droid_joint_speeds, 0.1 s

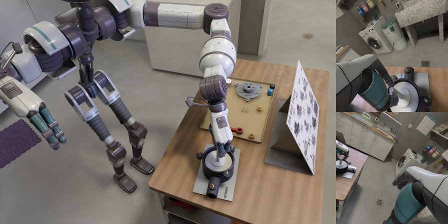R joints 103 94 -42 126 -88 88 -146, 496 -455 1293, 0 0 -100, 100 0 0, 119, tips 21 -14 152, 30 130 154, 6 130 155. L joints 110 32 -94 95 65 -53 36, 798 -22 952, -2 1 -100, -82 57 2, 11, tips 21 -36 153, 23 -78 154, 9 -55 79. Torso joints 464. Base. Camera 1124 -569 1795, -52 49 -69, 76 64 -12

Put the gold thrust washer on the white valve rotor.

[0.00, 0.00, 0.00, 0.00, 0.00, 0.00, 0.00, 0.00, 0.000, 0.000, 0.000, 0.000, 0.000, 0.000, 0.000, 0.000, 0.000, 0.04, 0.01, 0.04, 0.02, 0.05, -0.06, -0.02, 0.90, 0.000, 0.000, 0.000, 0.000, 0.000, 0.000, 0.000, 0.010, 0.073, 0.000, 0.000, 0.000, 0.00]
